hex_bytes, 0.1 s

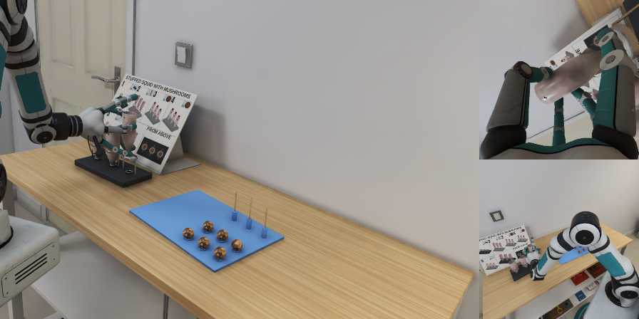R -308 362 1232, 74 6 67, -67 -2 74, 44, tips 0 -31 146, 89 -29 145, 17 23 146, -18 24 146, -89 -29 145. Base. Camera 1372, 4 34 94, 99 -11 0

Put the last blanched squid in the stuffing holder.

8577F68017E37CB7ECCFF800800800800800800800800800800800800800800800800800800
